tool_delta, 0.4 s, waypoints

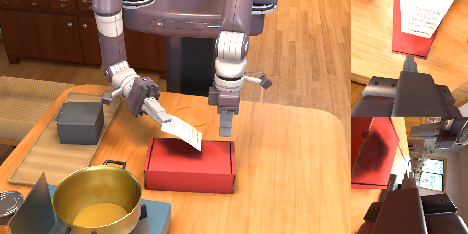R -32 625 918, 61 24 -75, 34 -94 -3, 0. L 121 644 894, -2 100 -8, 8 8 99, 0. Base. Camera 789, 0 56 83, 100 1 0

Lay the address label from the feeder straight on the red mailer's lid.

R508507521500500500499 L500500500 B500500500
